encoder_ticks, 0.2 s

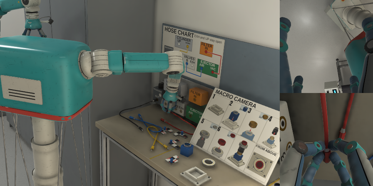R joints 63 73 -89 77 103 -53 -95, 486 -478 63, 10 11 -99, -30 95 8, 13, tips 0 -11 122, 12 0 123, 0 15 122, -14 0 123. L joints 99 62 -46 133 -50 102 11, 240 178 428, 0 0 -100, 0 -100 0, 126, tips 0 73 123, 73 0 123, 0 -73 123, -73 0 123. Torso joints 555. Camera -1181 -843 835, 88 28 -37, 32 -95 3
2762,2882,1032,2928,3223,1450,964,13,0,-11,122,12,0,123,0,15,122,-14,0,123,3178,2758,1530,3561,1479,3211,2176,126,0,73,123,73,0,123,0,-73,123,-73,0,123,555

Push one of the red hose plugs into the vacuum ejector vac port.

2846,2894,989,2996,3135,1382,1172,0,0,-4,118,0,0,116,0,3,116,-2,0,116,3178,2758,1530,3560,1479,3211,2175,126,0,73,123,73,0,123,0,-73,123,-73,0,123,555
